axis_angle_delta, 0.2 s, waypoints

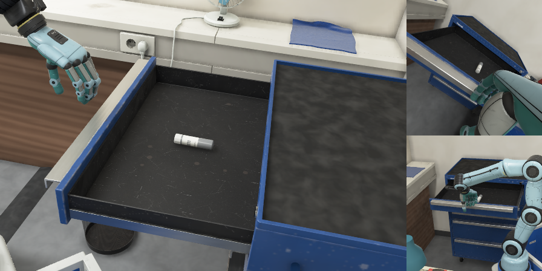R 370 -364 104, -1 -2 -100, -71 -70 2, 57, tips 18 18 148, 25 91 149, 5 94 148, -15 96 145, -33 99 130. Camera -533 -78 612, 65 -51 -56, -56 -82 8

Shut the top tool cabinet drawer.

position: 0.9 0.9 -5.4; rotation: 0.82 -0.56 0.12 1.4; gripper: 6.3; thumb: 0.0 -0.3 0.0; index: 0.0 0.4 0.0; middle: 0.0 0.2 0.1; ring: 0.0 0.0 0.0; little: 0.0 0.0 0.0
